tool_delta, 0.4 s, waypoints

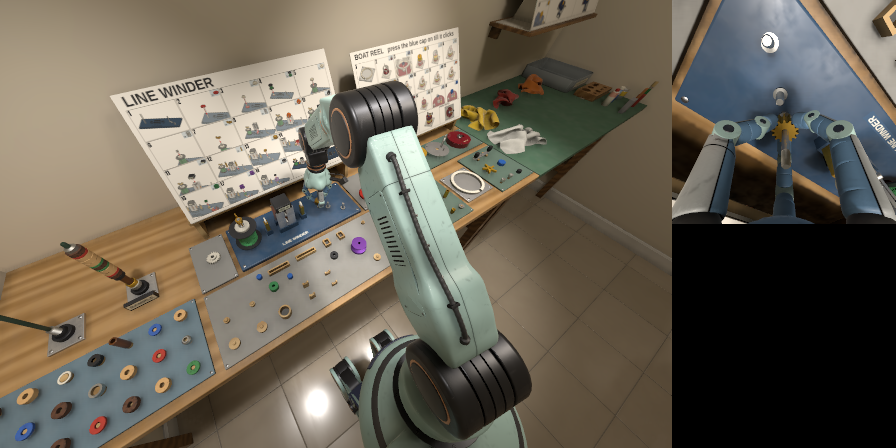R -61 634 581, 0 100 -1, -71 0 -70, 21, tips 0 -16 146, 16 9 147, -17 11 146. Base. Camera 669, 0 80 60, 100 0 0

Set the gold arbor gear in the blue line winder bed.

R500500515500500500485t500507497i489495495m509496496
